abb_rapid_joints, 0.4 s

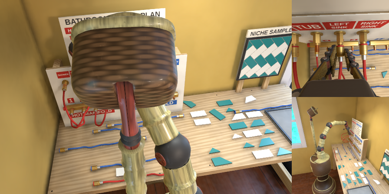R joints -19 20 10 69 -13 62 35, 740 189 344, 37 -8 -93, -20 -98 1, 22. Torso joints 173. Base. Camera -318 268 1057, 73 -27 -62, -37 -93 -3
MoveAbsJ [-19.0,20.4,9.8,68.9,-12.8,62.1,34.6], vmax, fine, tool0;
g_MoveTo 21.6;
Set_torso [173.3];
Set_base [0.0,0.0,0.0];

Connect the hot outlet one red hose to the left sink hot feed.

MoveAbsJ [-18.9,20.5,9.8,68.7,-12.9,61.9,34.7], vmax, fine, tool0;
g_MoveTo 0.2;
Set_base [0.3,0.0,0.0];
